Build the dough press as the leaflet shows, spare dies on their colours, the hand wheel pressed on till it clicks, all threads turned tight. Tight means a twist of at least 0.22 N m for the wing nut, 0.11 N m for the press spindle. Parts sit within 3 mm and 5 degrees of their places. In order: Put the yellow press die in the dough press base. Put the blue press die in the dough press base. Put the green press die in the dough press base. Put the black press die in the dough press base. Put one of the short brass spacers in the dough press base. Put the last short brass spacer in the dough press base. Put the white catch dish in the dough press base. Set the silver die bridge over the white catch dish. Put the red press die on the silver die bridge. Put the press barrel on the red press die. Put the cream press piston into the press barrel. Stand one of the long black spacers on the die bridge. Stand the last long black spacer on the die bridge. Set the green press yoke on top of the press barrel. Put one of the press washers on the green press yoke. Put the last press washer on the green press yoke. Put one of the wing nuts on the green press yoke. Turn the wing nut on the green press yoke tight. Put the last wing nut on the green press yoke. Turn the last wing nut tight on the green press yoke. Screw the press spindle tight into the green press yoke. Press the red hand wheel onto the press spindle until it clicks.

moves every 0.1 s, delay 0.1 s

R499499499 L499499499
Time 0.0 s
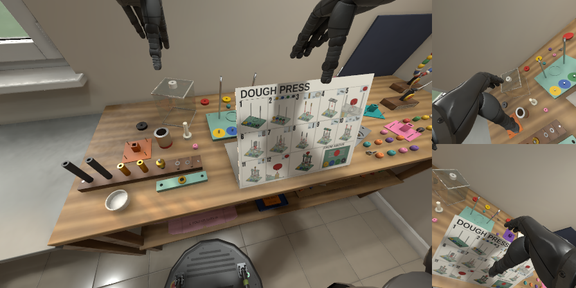C551 R551530327500600500488500599096t515488623i521606624m504606625r487607622l472604602e618519276 L472530337500600500512500401096t515512623i521394624m504394625r487393622l472396602e410511278 E493542

B500499497
B502495487
B503489474
B505483462
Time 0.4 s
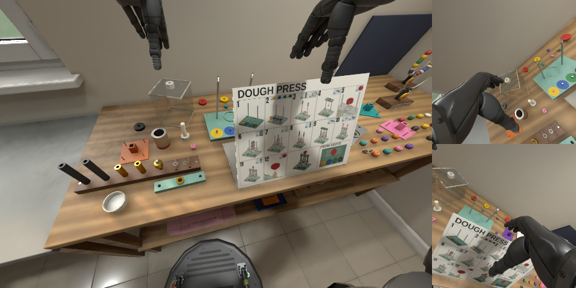C551 R551530328500600500488500599096t515488623i521606624m504606625r487607622l472604602e618519277 L472530337500600500512500401096t515512623i521394624m504394625r487393622l472396602e410511277 E493542

B505479451
B506475441
B507471432
B508469427
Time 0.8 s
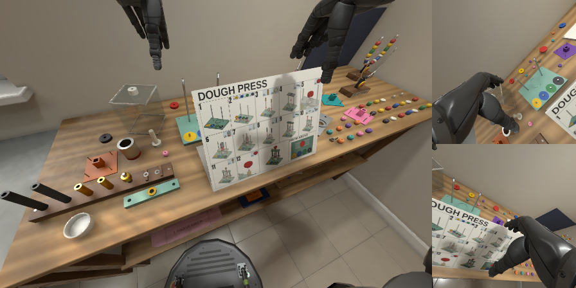C551 R551530327500600500488500599096t515488623i521606624m504606625r487607622l472604602e615519278 L472530337500600500512500401096t515512623i521394624m504394625r487393622l472396602e407511275 E493542

B508468424
B508467423
B507467423
B507469428
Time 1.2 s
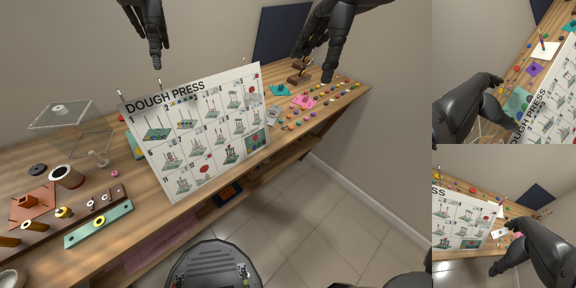C551 R551530327500600500488500599096t515488623i521606624m504606625r487607622l472604602e615519278 L472530337500600500512500401096t515512623i521394624m504394625r487393622l472396602e407511274 E493542

B507471431
B507474438
B505478449
B504483460
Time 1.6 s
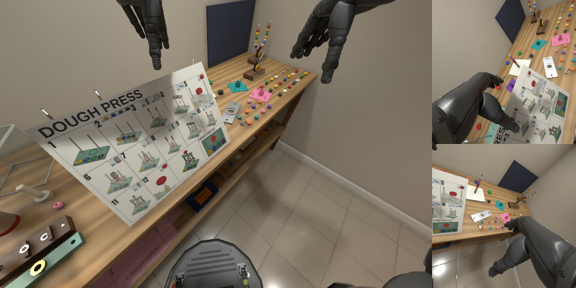C551 R551530327500600500488500599096t515488623i521606624m504606625r487607622l472604602e615519277 L472530337500600500512500401096t515512623i521394624m504394625r487393622l472396602e407511275 E493542

B503488471
B502494484
hold
hold
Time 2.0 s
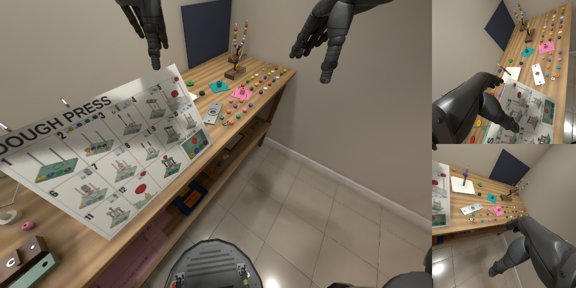C551 R551530327500600500488500599096t515488623i521606624m504606625r487607622l472604602e617519276 L472530337500600500512500401096t515512623i521394624m504394625r487393622l472396602e409511277 E493542

hold
hold
hold
R500499499 L500499499 E506495
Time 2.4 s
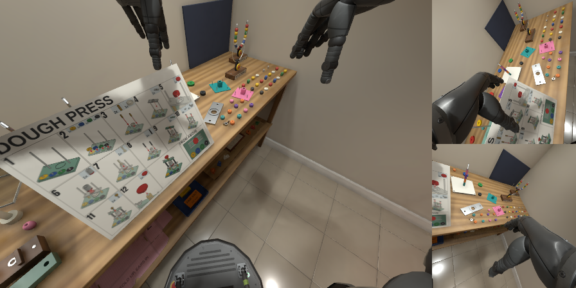C551 R551530327500600500488500599096t515488623i521606624m504606625r487607622l472604602e618519276 L472530337500600500512500401096t515512623i521394624m504394625r487393622l472396602e410511278 E493542

E523482
E542467
E549462
E537471
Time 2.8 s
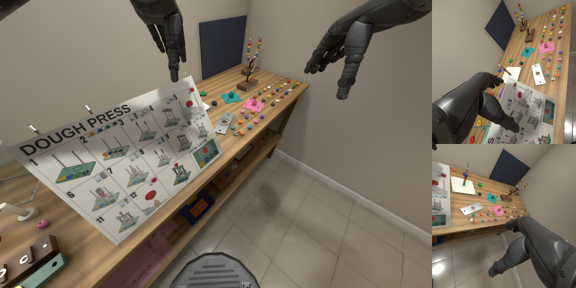C546 R561532321500600500499500600096t515488623i521606624m504606625r487607622l472604602e622521263 L484531339500600500502500400096t515512623i521394624m504394625r487393622l472396602e416513286 E499537

hold
hold
hold
hold
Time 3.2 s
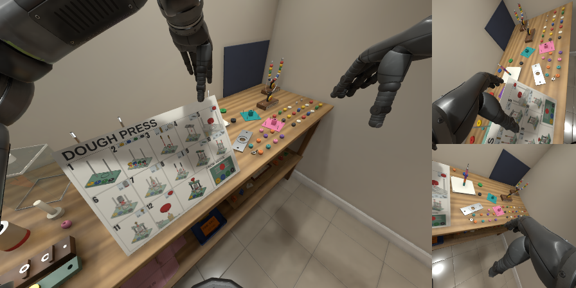C542 R570534314500600500508500600096t515488623i521606624m504606625r487607622l472604602e625523250 L495533339500600500492500400096t515512623i521394624m504394625r487393622l472396602e422514293 E505533

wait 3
Lr500502500
Li501500500m501500500r500520501l501508504
Li502500500r501552487l503537506
Li502500500m502500500r502562457l507561486
Lr502540448l506552460
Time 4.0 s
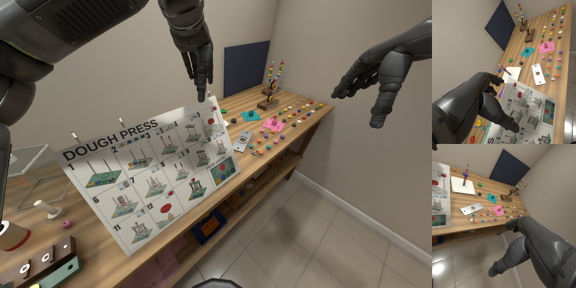C542 R570534314500600500508500600096t515488623i521606624m504606625r487607622l472604602e625523250 L495533339500600500492500400096t515512623i522395624m505394625r488434616l474422609e422514294 E505533

Lr502512462l504525456
Lr501501488l500503475
Lr500500498l501500492
L497498499t500498501i500506501m500503500r500500497l500500495
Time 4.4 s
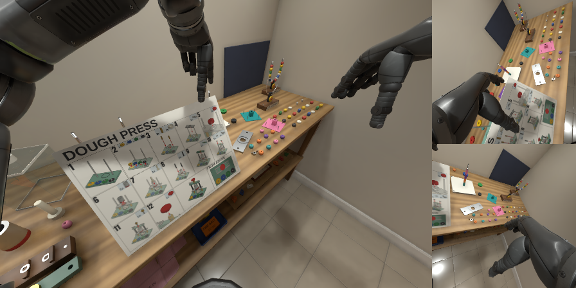C542 R570534314500600500508500600096t515488623i521606624m504606625r487607622l472604602e625523250 L495533339500600500492500400096t515512623i523394624m506394625r490460569l478461564e422514294 E505533

L490494500t500492501i500511501m500508500l500500496
L480490501t500489501i501514501m500512500
L463491503t500488501i501512500m500512500
L449497506500501500500t500488500i500511500m500512500
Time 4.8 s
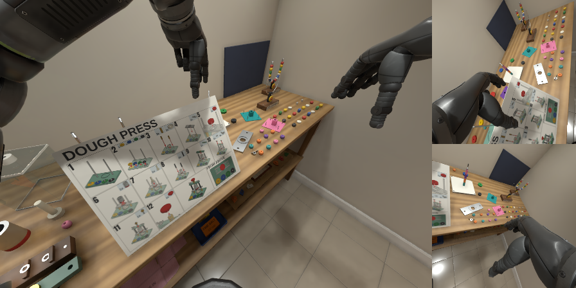C542 R570534314500600500508500600096t515488623i521606624m504606625r487607622l472604602e625523250 L490531340500600500492500400082t515503624i524408626m506404625r490460566l478461560e419515293 E505533

L443506510500504500500t500488500i500504500m500512500
L444514515500506500500t500490500i500504500m500505500e459522487
L446519517500506500500t500495500i500504500m500505500e462523486
L447520518500506500500t500496500i500502500e465524485
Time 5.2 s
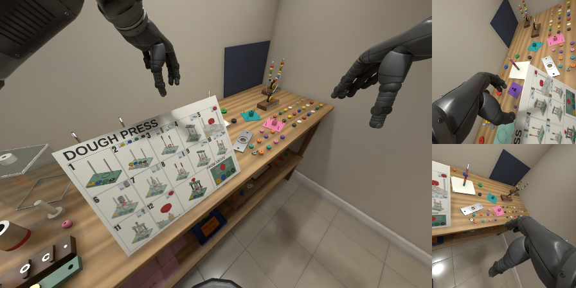C542 R570534314500600500508500600096t515488623i521606624m504606625r487607622l472604602e626523250 L468534345500600500486500401059t515489625i524416626m506416625r490460566l478461560e404521288 E505533

L447520518500507500500t501481497i499509499m500511498r500500498l500499498e468526485
L447521518500507500500t500497500i500503500m500502500r499500500l501500500e473524486
L447521518500507500500t499505500i500499500m500498500r500500501e476521485
L447520518500507500500t499510501r500500501l500500501
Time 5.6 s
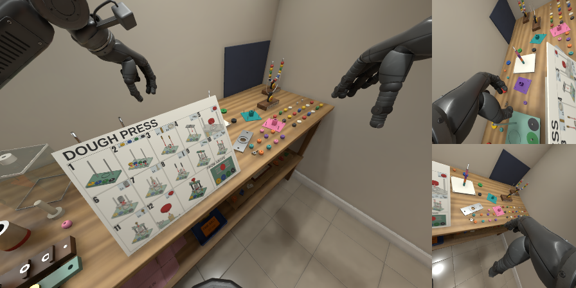C542 R570533314500600500508500600096t515488623i521606624m504606625r487607622l472604602e626523250 L446543352500600499477500403043t516480624i523422625m506422625r490460565l479461559e391531282 E505533

L447520518501507500500
L448520518501507500500
L447521518501507500500
L447521518500507500500
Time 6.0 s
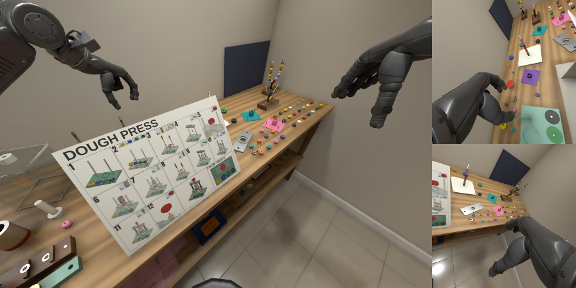C542 R570534314500600500508500600096t515488623i521606624m504606625r487607622l472604602e626523250 L425552360501600500467500406054t515487624i524419625m506418625r490460566l478461560e384539277 E505533

L448520518500507501500e497509497
L448521518500507501500e501506502
L450524517501507501500e503507506
L453529516501506500500e505507509
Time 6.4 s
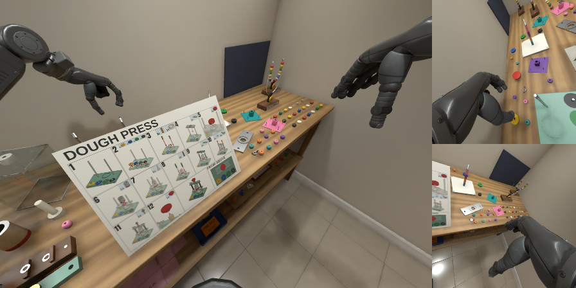C542 R570534314500600500508500600096t515488623i521606624m504606625r487607622l472604602e626523250 L404561368500600499458500409054t515487624i524419625m506418625r490460566l478461560e383543277 E505533

L459536514501506500500e506511509
L465543512500505501500
L476550508500503501500
L484554505501502501500
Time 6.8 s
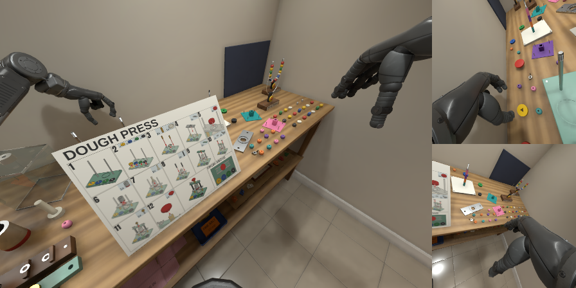C542 R570533314500600500508500600096t515488623i521606624m504606625r487607622l472604602e626523250 L388577374501600500451500413054t515487624i524419625m506418625r490460566l478461560e385547280 E505533

L492556501
L498553500
L501543499500500500500
L501531499
